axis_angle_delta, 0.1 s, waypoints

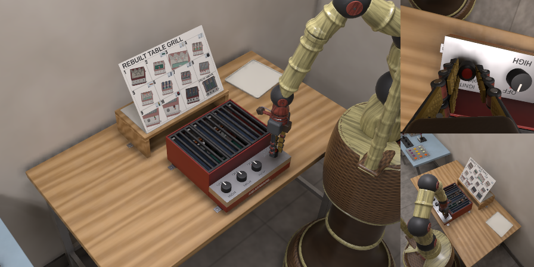R 331 230 111, -1 -1 -100, -13 99 -1, 28. Base. Camera -339 1401 1503, 48 -53 -70, -74 -67 0

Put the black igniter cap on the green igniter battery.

position: -0.1 -0.1 -0.5; gripper: 1.9
base: 0.0 -0.1 0.0
